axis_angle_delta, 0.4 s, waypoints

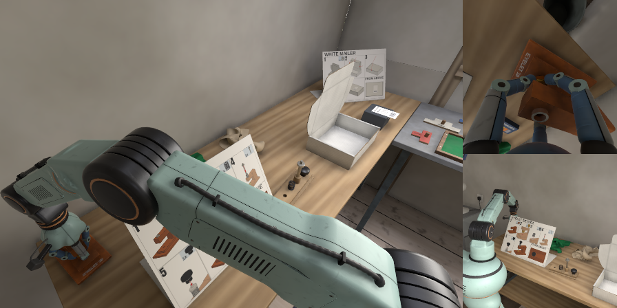R 608 262 871, 0 0 -100, 99 14 0, 18, tips 0 -16 146, 15 8 146, -15 8 146. Base. Camera 78 218 1503, 53 -56 -64, -72 -69 1

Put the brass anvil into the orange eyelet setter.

position: 0.0 0.0 -1.3; rotation: -0.22 0.69 -0.68 0.3; gripper: 0.3; thumb: 0.0 0.9 -0.4; index: -1.3 -0.8 -0.7; middle: 1.3 -0.7 -0.7
base: 0.0 0.0 0.0
